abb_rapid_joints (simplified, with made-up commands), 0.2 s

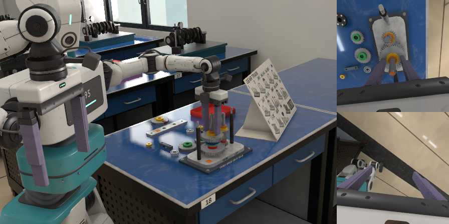R joints -3 121 33 101 -52 108 -152, 333 -384 398, 0 0 -100, 0 -100 0, 128. L joints 70 79 -67 103 -93 94 85, 407 443 126, 0 0 -100, 88 -47 0, 48. Torso joints 357. Base. Camera 769 -944 731, -34 88 -34, 94 34 -6
T_ROB_R: MoveAbsJ [-3.0,121.4,32.7,100.9,-51.7,108.1,-152.5], v10, fine, tool0;
T_ROB_R: g_MoveTo 128.0;
T_ROB_L: MoveAbsJ [70.1,79.1,-66.9,103.3,-92.8,94.5,85.0], v10, fine, tool0;
T_ROB_L: g_MoveTo 47.6;
Set_torso [357.3];
Set_base [0.0,0.0,0.0];

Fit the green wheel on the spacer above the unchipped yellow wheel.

T_ROB_L: MoveAbsJ [71.2,78.9,-66.1,103.0,-92.3,96.2,84.9], v60, fine, tool0;
Set_base [-0.1,0.0,0.0];
